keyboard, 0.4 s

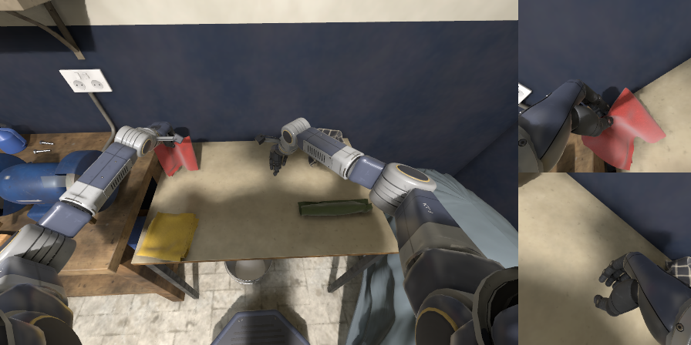R 60 617 529, -9 95 -29, -14 27 95, 24, tips 15 27 124, 21 66 125, 4 66 125, -12 67 122, -28 69 109. L -328 530 587, -2 95 31, 6 31 -95, 0, tips 16 -39 124, 21 -53 126, 4 -54 126, -13 -47 122, -28 -49 109. Base. Head -3 50. Camera 1504, 0 77 64, 100 0 0

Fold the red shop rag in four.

L> d2 f22 s28 i4
